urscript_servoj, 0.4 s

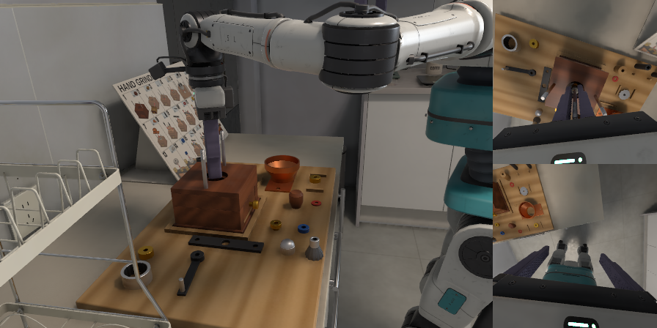R joints 128 13 -84 99 -51 97 -90, 305 7 347, 0 0 -100, 0 -100 0, 128. L joints 80 78 -76 93 88 -95 -119, 430 483 124, 0 0 -100, 72 -70 0, 16. Torso joints 393. Base. Camera -36 998 415, 56 -74 -38, -81 -58 -5
servoj([2.2285, 0.2216, -1.4690, 1.7230, -0.8934, 1.6918, -1.5628]) # right
rq_move(0) # right
servoj([1.4002, 1.3545, -1.3225, 1.6195, 1.5341, -1.6534, -2.0839]) # left
rq_move(224) # left
set_torso([0.393])
set_base([0.000, 0.000, 0.0000])

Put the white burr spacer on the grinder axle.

rq_move(202) # left
